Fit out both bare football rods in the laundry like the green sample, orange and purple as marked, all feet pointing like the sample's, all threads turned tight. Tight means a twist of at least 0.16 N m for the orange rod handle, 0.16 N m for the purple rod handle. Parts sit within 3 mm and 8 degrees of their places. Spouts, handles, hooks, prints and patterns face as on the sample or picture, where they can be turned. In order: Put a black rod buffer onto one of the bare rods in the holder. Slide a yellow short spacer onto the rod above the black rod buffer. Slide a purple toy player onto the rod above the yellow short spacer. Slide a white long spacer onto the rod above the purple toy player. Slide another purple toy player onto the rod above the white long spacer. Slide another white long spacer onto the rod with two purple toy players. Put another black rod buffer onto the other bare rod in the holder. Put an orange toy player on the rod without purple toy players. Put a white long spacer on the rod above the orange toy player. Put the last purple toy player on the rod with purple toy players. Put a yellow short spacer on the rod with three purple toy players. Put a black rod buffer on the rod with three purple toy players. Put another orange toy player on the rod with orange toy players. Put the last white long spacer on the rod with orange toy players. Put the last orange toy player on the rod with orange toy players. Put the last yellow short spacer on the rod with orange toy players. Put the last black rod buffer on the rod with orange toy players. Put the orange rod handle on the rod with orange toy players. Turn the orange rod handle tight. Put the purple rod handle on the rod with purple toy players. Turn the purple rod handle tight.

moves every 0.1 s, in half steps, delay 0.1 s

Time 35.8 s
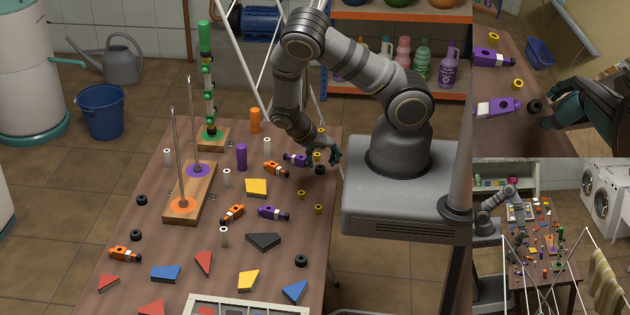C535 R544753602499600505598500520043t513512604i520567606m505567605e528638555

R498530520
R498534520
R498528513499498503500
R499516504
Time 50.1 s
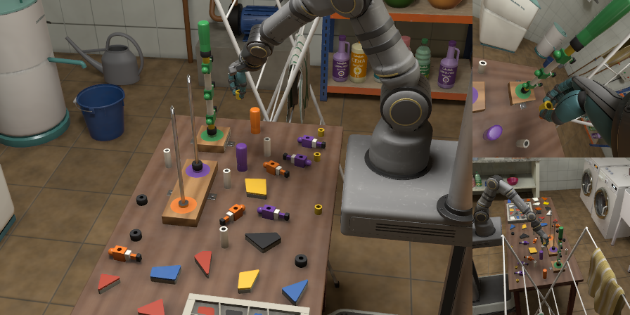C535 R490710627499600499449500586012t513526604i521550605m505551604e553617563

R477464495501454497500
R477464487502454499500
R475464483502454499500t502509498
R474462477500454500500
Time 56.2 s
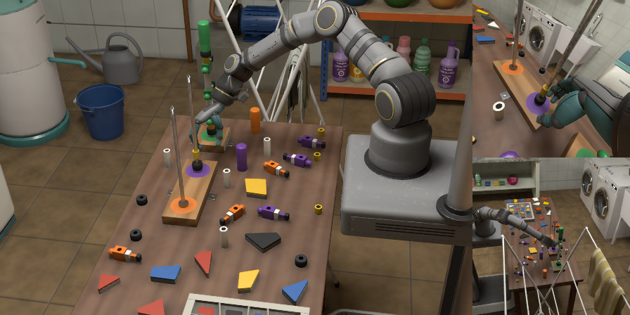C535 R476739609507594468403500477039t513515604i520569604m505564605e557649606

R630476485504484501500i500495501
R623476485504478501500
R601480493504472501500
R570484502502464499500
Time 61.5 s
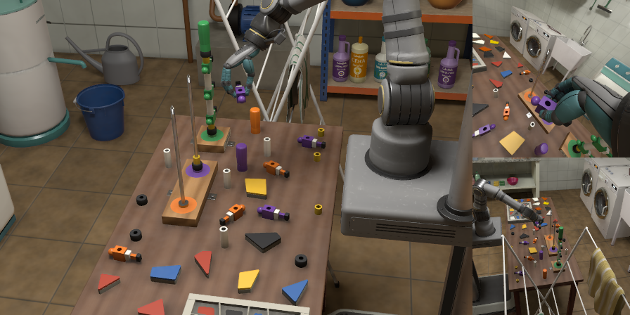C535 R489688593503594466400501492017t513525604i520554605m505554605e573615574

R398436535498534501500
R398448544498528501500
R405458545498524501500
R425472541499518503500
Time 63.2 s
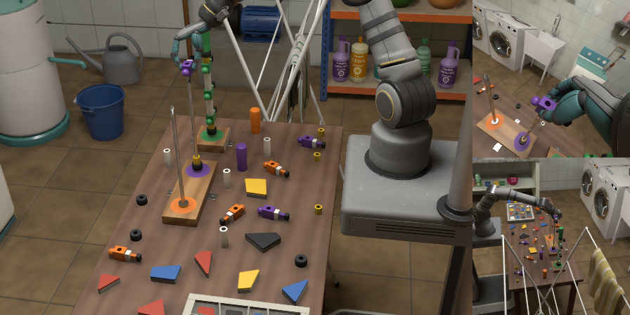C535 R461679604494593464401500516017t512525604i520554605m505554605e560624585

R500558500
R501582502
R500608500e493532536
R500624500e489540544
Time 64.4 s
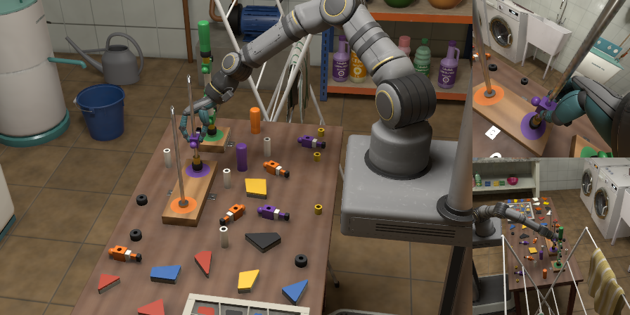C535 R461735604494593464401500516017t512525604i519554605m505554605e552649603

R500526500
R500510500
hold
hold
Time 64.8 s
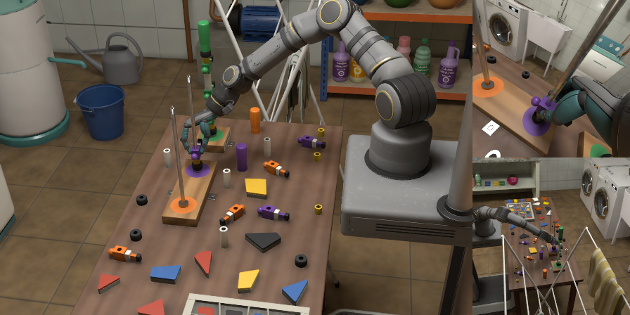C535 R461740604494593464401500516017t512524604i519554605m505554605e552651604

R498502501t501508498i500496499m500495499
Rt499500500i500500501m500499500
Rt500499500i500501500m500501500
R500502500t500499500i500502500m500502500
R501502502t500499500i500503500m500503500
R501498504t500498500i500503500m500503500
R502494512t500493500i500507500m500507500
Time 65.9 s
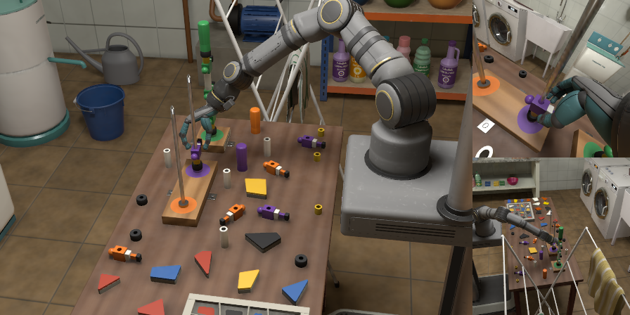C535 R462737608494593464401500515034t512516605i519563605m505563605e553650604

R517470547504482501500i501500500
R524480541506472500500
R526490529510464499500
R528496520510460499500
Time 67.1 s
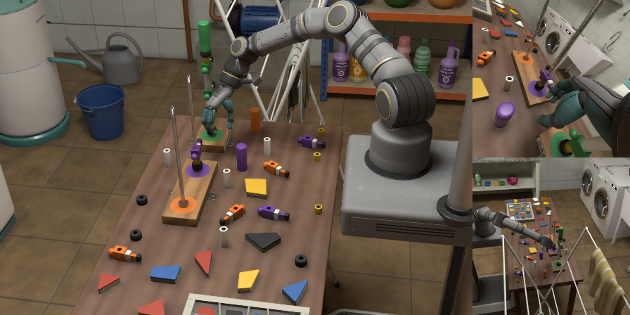C535 R480736623510598482413500450035t513515605i520563605m505563605e557658609

R556532530511458507500
R560536531511458507500
R562538530509460508500
R564536528509460508500
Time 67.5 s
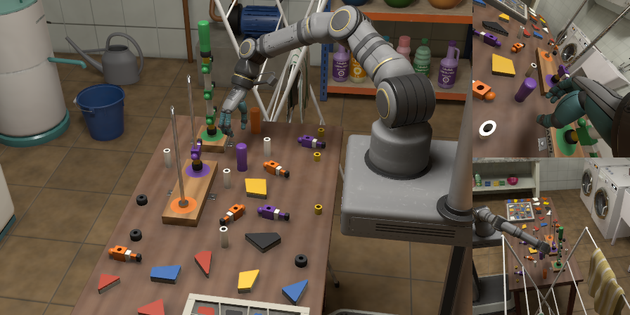C535 R491742628508599491429500430035t513515605i520563605m505563605e560663612

R561532524509464508500
R550524519507472508500
R538516513506480506500
R521508506503488503500
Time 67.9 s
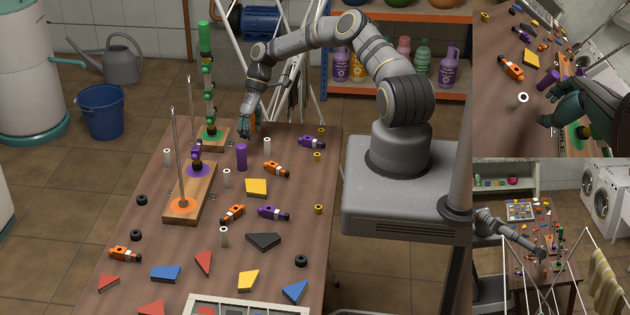C535 R500747632504600497443500418035t513515605i520563605m505563605e564665613

hold
hold
hold
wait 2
R515512489
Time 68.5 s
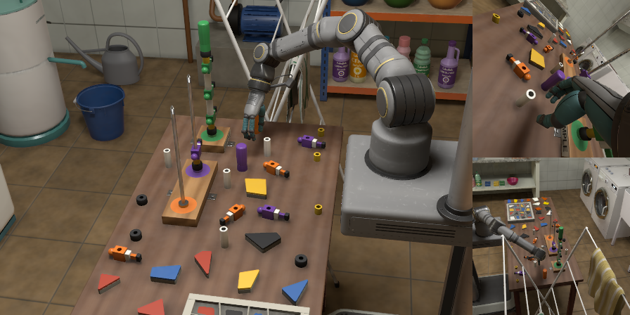C535 R501748633504600497445500416035t513515605i520563605m505563605e565665613

R529524478
R537536471
R533536472
R523534480
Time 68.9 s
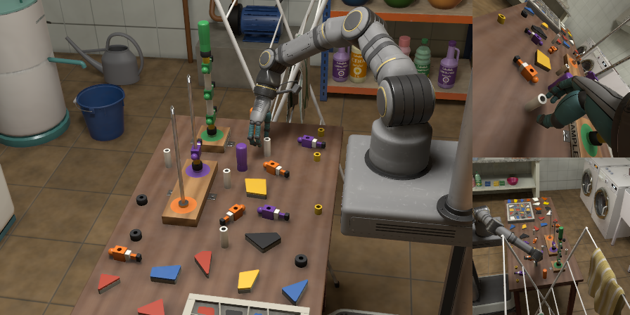C535 R507753629504600497445500416035t513515605i520563605m505563605e569664614

R513528489500498500500
R505518496
hold
hold
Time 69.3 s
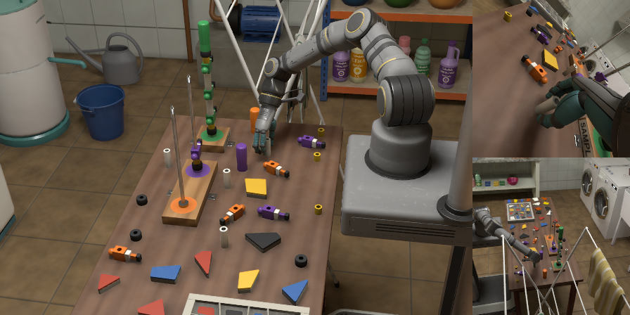C535 R509757627504600497446500416035t513515605i520563605m505563605e570665615

hold
Rt500503500i500497500m500497500
R499500498499502498500t500509500i500491500m500491500
Rt500512500i500488500m500488500
Rt500512500i500488500m500488500
Rt500503499i499498499m500498499
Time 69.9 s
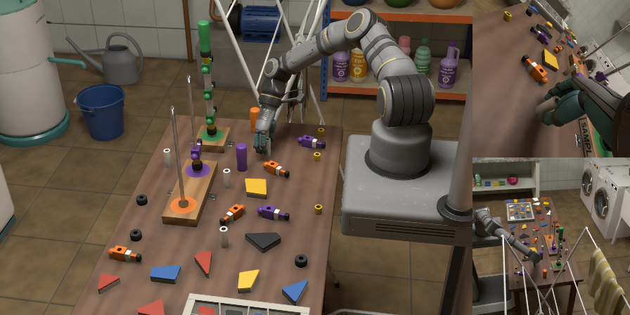C535 R509757627505600497445500416017t513524605i521554606m505554606e570665615

Rt501506498i499497499m500497498
Rt501511496i499496498m500496497
R498494501
R497472497501502502500i499494498
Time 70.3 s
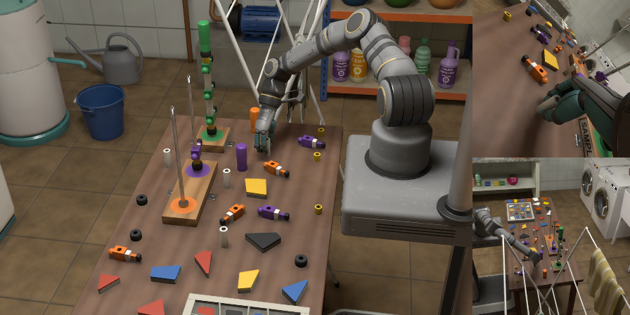C535 R509757627505600497445500416012t513527604i520552605m505551605e570665615

R493446492501506502500
R482416476503516503500
R469396462504524505500
R457388447504534507500
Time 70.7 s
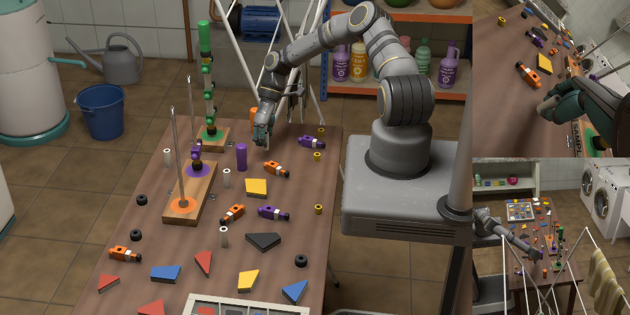C535 R507746625503600498441500420012t513527604i520552605m505551605e573654612

R449390439504540507500
R445392436504544505500e517408450
R445392436503544503500
R448390437503546501500
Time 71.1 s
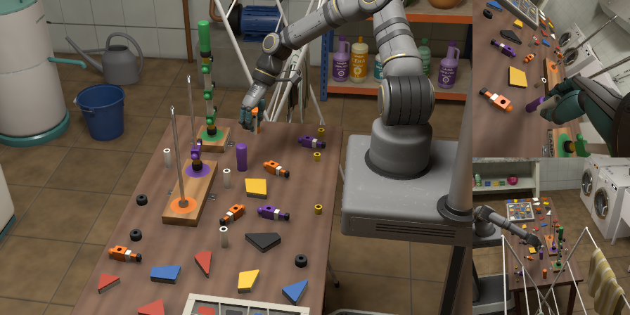C535 R498727615499600501423500437012t513527604i520552605m505551605e577637603

R451392434503546501500
R451394432503544503500
R449396433505542503500
R441394448503536503500
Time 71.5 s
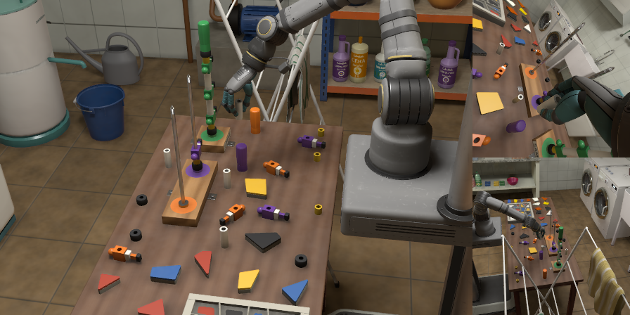C535 R489707603499600504408501460012t513527604i520552605m505551605e576621587

R430394466501530502500
R420394492496520499500
R415396509493514498500
R415402523491508499500
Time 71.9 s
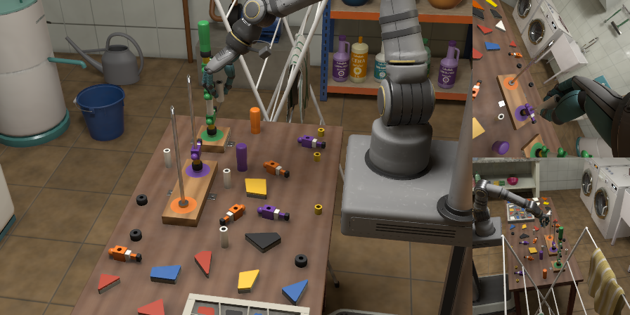C535 R477688597499600504403500477012t513527604i520552605m505551605e569617578

R421412530489506499500
R436430529491504499500
R453450524493502498500
R473472515
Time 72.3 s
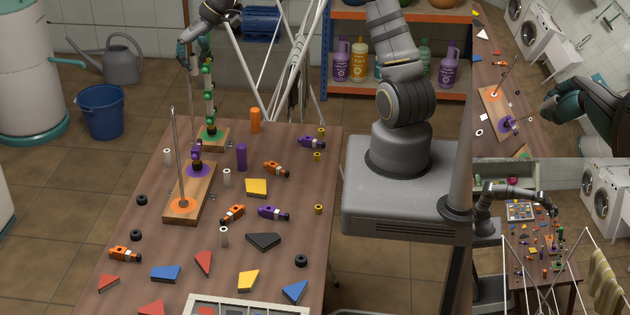C535 R463674602501600498402500480012t513527604i520552605m505551605e560622583

R487488506498500501500
hold
hold
hold
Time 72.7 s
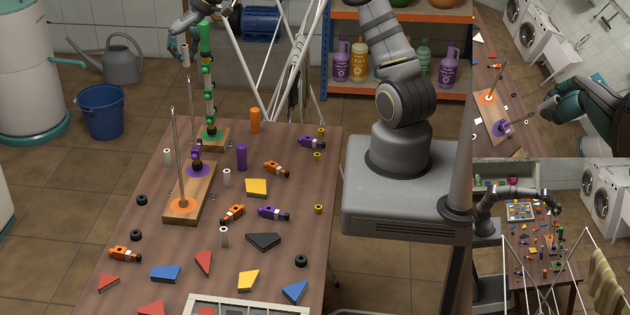C535 R461671603501600497402500480012t513527604i520552605m505551605e558624584

hold
R503518501496500499500
R503534503492500501500
R503542503491500499500
R501536504
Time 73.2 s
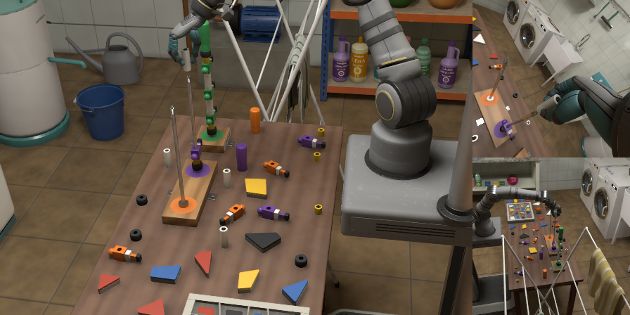C535 R461676603501600493402500480012t513527604i520552605m505551605e559625585

R501532502
R501530502498500501500
R501536502496500501500
R501544502493500498500
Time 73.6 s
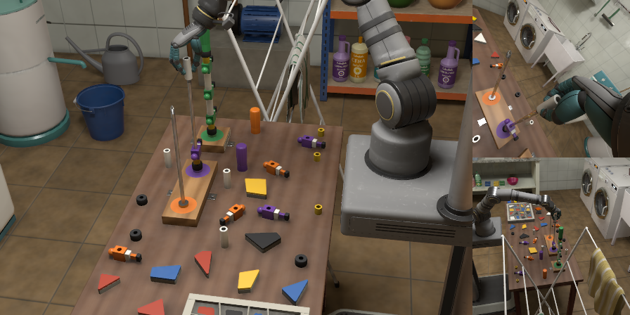C535 R462682603501600492402499480012t513527604i520552605m505551605e559626587

R499546503482500495500
R497544505470500493500
R498542507460500494500
R498542507460500492500
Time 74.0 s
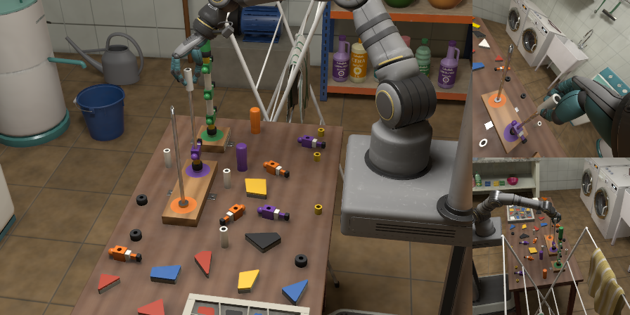C535 R462690603505597476402500480012t513527604i520552605m505551604e556632593

R498546507467500494500
R497554505480500496500
R499578503494500500500
R500602500504500501500
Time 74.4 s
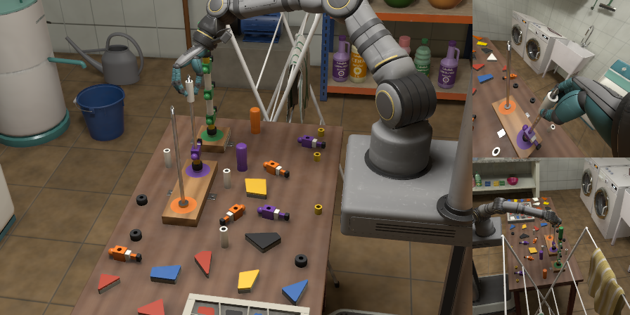C535 R461699604507592462402499480012t513527604i520552605m505551604e553640599

R500622500507500502500
R500626500
R498618501
R500602500e486556521
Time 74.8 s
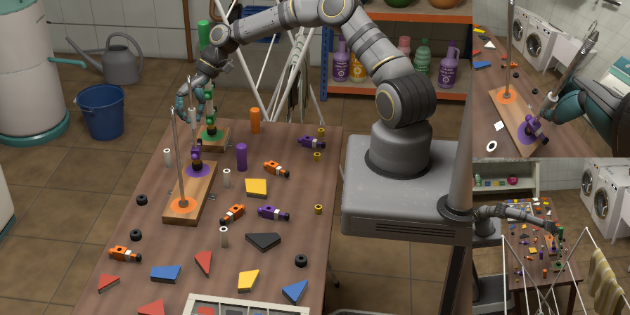C535 R461721604506593465402499480012t513527604i520552605m505551604e551649602

R500576500e492544515
R500550500e495530510
R498526501e497516505
Rm500497499
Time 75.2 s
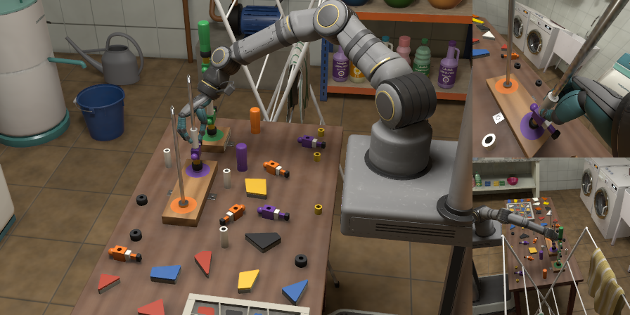C535 R461732604506593465402499480012t513527604i520552605m505551604e550655605

hold
hold
R500502500t500507498i499496499m500498500
Rt500502500i500499500m500499500
R499502504t500499500i500501500m500501500
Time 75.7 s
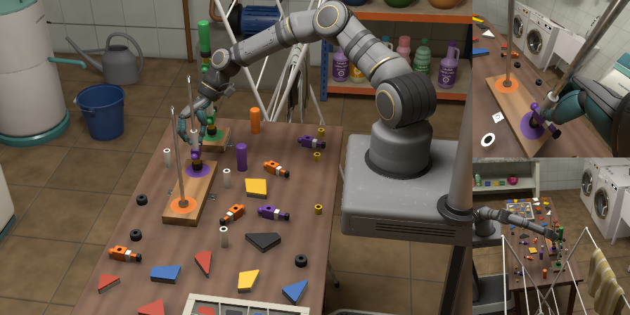C535 R461732604506593465402499480012t513527604i520552605m505551605e550655605

R497498509i500501500m500501500
R495492518t500498500i500502500m500502500
R496484527500502500500t500498500i500502500m500503500
R500482527500510500500t500494500i500506500m500506500
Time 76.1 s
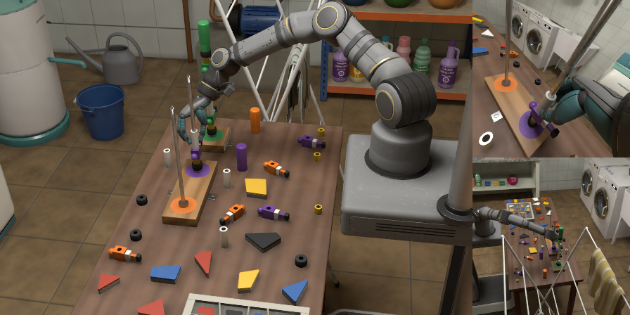C535 R461732606506593465402499480016t513525604i520554605m505553605e549656605

R507482523500520500500t500491500i500510500m500510500
R515486514500532500500t500492500
R520490504500540500500t500494500m500506501
R524496496500544500500
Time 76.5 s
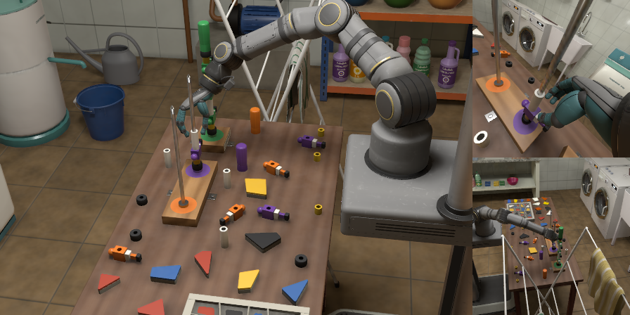C535 R462729609502593464400499494033t513517604i520563605m505562605e553650605

R527498491500544500500
R529500491500544500500
R530500490500544500500
R530502488500546500500
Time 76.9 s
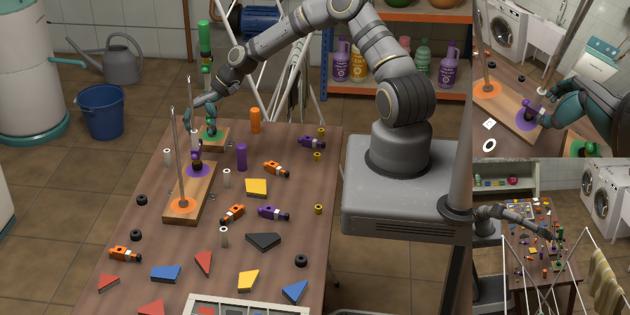C535 R466729608492593465402499521037t513515604i520564605m505564606e559641602

R530502488499546498500
R530504488499544498500
R530502488500544500500
R532502489500544500500
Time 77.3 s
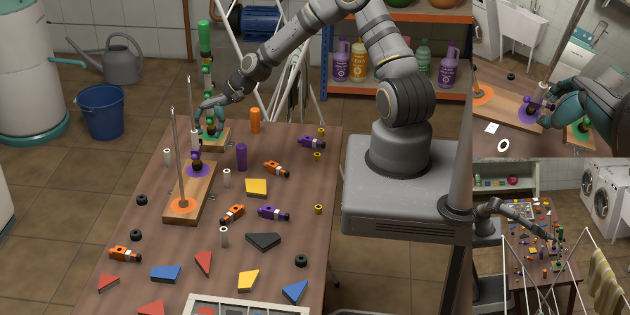C535 R472729606483593469412500547037t513515604i520564605m505564606e561634597

R533502491500544500500
R533504491499544498500
R536504495499544498500
R537502496500544500500
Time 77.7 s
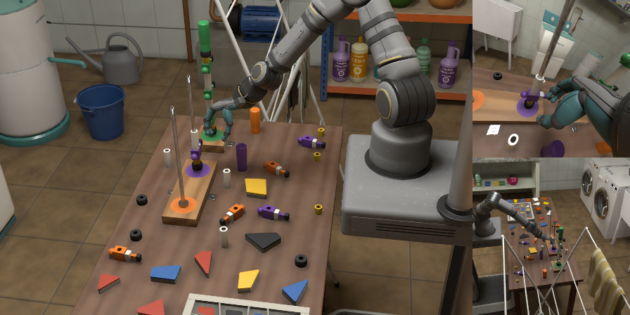C535 R477730605475593474428500570037t513515604i520564605m505564606e561628591

R541502503502544499500
R547502508502544499500
R552504517499544498500
R562506528500546500500
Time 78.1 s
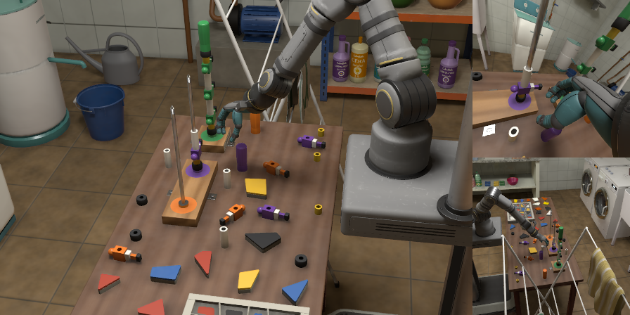C535 R485730606469593483450499586037t513515604i520564605m505564606e561624586

R571510542500546500500
R584518552500546500500
R593526560500544500500
R598534561500544500500
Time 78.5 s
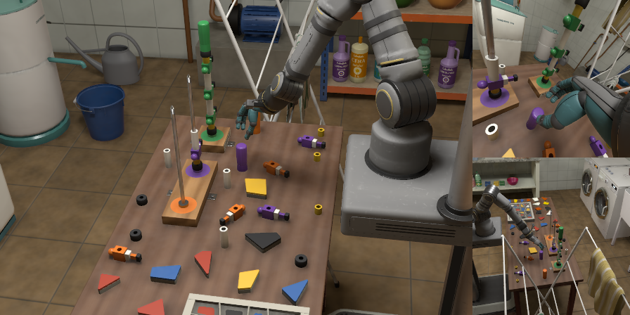C535 R498732614465593492476499597037t513515604i520564605m505564606e564623586

R599540558500544500500
R599544552500544500500e523524537
R600546549500544500500e524528541
R601544545500544500500e525528538
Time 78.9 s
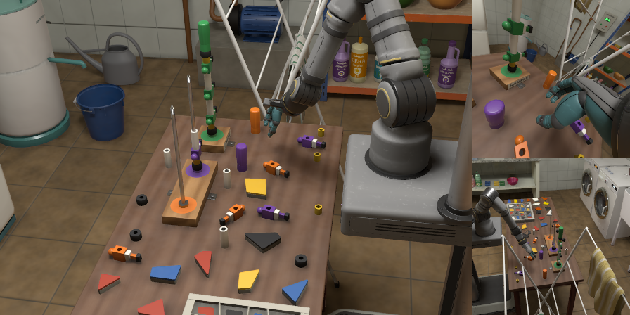C535 R515739624463593501503500600037t513515604i520564605m505564606e568627592

R600542543499544498500e523528537
R596540538499542498500
R591536534499540498500
R574528526500532500500
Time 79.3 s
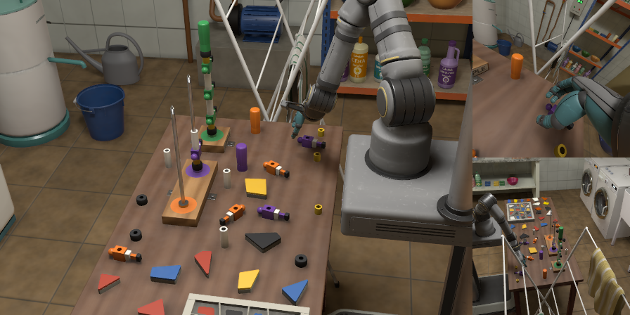C535 R531746631465593509526500597037t513515604i520564605m505564606e571630597

R554520518500524500500
R531510511500514500500
hold
hold
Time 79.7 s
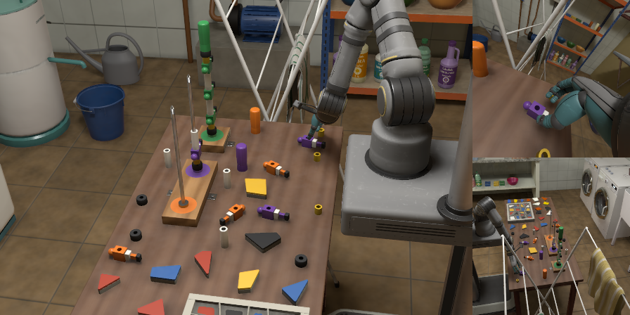C535 R543750636467593515542500591037t513515604i520564605m505564606e574633600

hold
hold
R485518505
R473536509501500497500
R473546509
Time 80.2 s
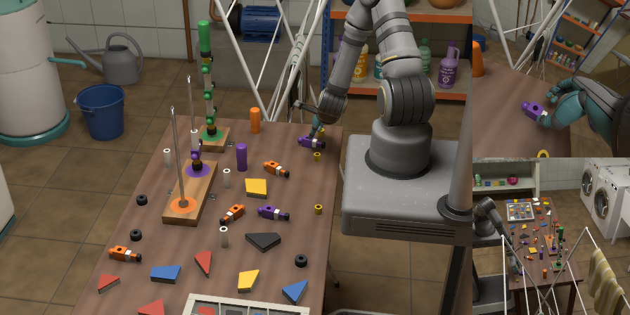C535 R542752636467593515542500591037t513515604i520564605m505564606e572636602

R482540504501502497500
R494524500
hold
hold
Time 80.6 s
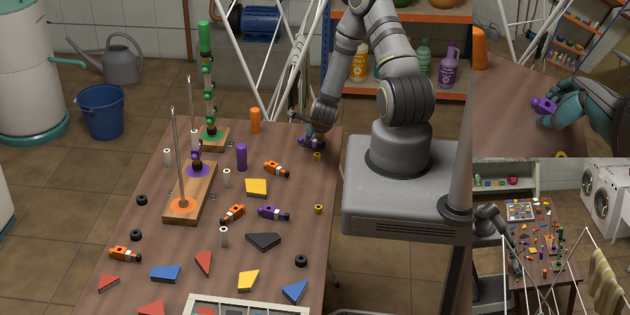C535 R539758637468593516543499590037t513515604i520564605m505564606e569641605

R498500501
hold
Rt500503500i500497500m500497500
Rt500509500i500491500m500491500
R498498501500498500500t500512500i500488500m500487500
Rt500511500i499487500m500487500
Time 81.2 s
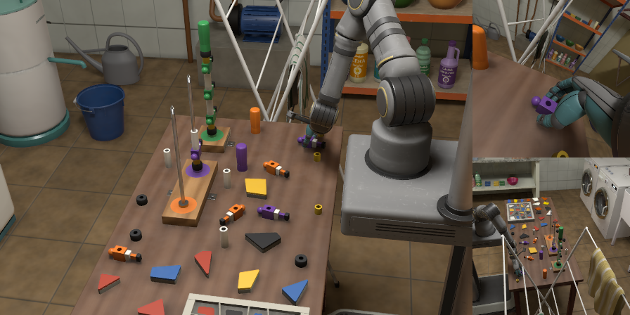C535 R539758637468593516543499590031t513517604i521561605m505561606e569642606

Rt500509500i499494500m500494499
R500500500t500502499i499498499m500498498
Rt501510497i499497498m500496497
Rt502516494i499493497m499492496
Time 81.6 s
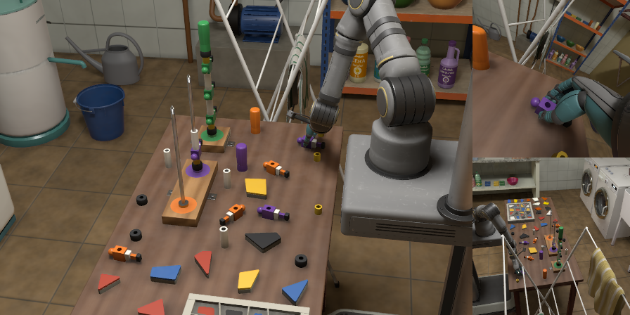C535 R539758637468593516542499591019t513522605i520553606m505553606e569641606

R498496501t502518494i499492498
R496476499500496500500t501518494i499491497m499490496e511478488
R489448499500492500500e513454470
R478416497500482500500t501517495i499490497e516424444
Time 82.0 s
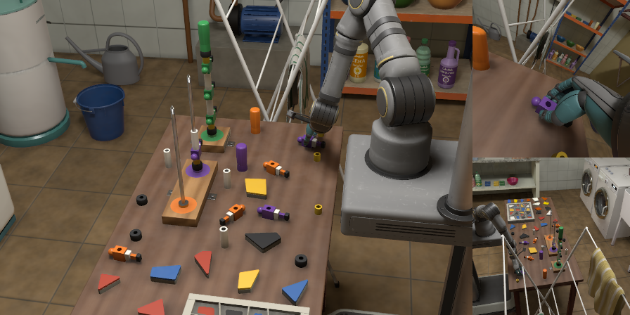C535 R538756637468593515541499591017t513524604i520553605m505553605e571638604

R465394495499472498500e514408420
R453388492499462498500
R448390490499458498500
R446396488499456498500
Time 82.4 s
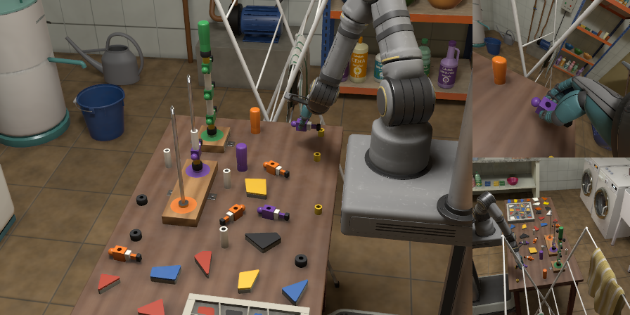C535 R532738636466594509525499597017t513523604i521553605m505552605e573623588

R443400487499454498500
R440404484499454498500
R439408480498454501500
R439410474498456501500
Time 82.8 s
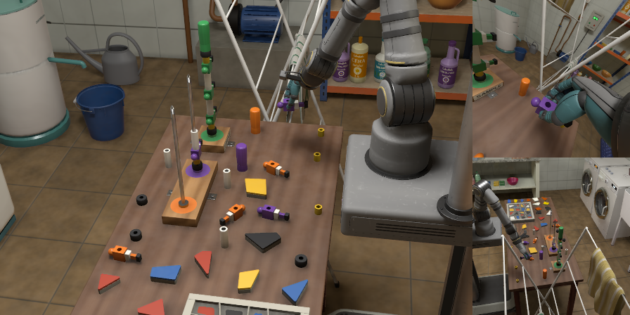C535 R522720633466594500497499600017t513523604i521552605m505552605e574614572

R441412469500458500500
R441412460500458500500
R440412452499456503500
R442416445498456501500t501518494i498492497m500492497
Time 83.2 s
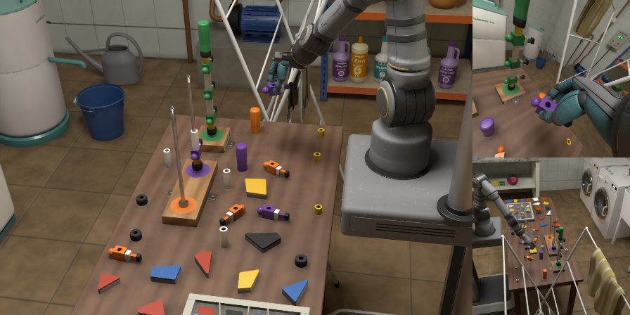C535 R512705626467594491471499596017t513523604i521552605m505552605e575611559

R447422441499454503500
R456430441498454501500e517498463
R461438445498454501500
R465446450498454501500
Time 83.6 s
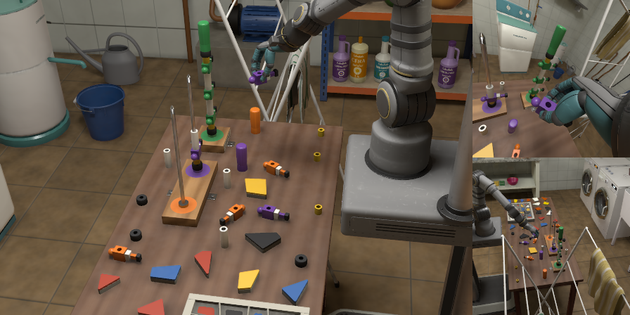C535 R503691615471594481445500584017t512524604i520553605m505553606e578610551

R467450456498456501500
R460456460498456501500
R453460465500456500500
R438464472500454500500
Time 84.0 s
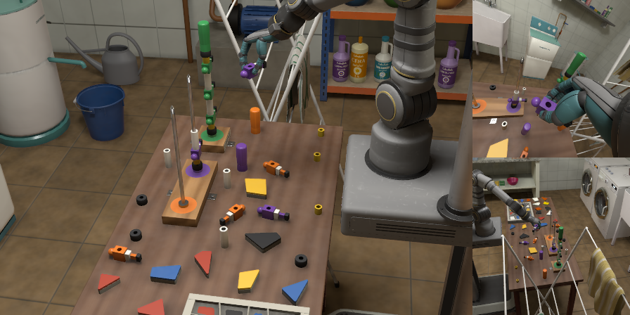C535 R498683608476594474427500568016t512524604i520553605m505553606e579610550

R427466477500454500500
R408470484498454501500
R396474490498456501500
R385480495498460501500
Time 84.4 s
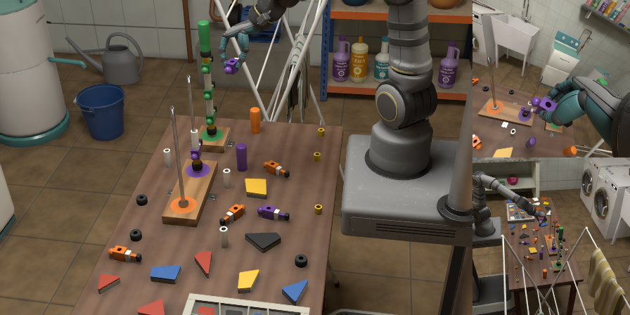C535 R484676602486594468409500542016t512524604i520553605m505553606e571612562

R385484502500464500500
R401488505501472502500
R424492506501482502500
R457496503501490502500
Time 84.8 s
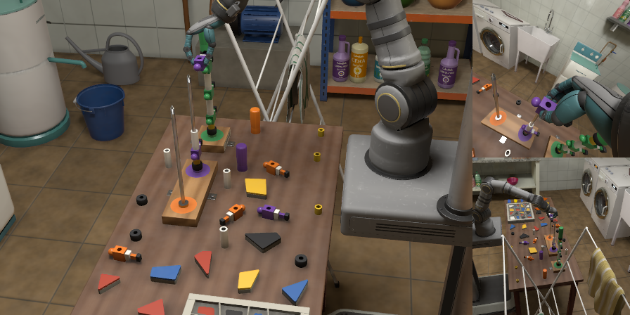C535 R465674602493594465402501521016t512524604i520553605m505553606e558619574

R482498502
hold
hold
R499512504
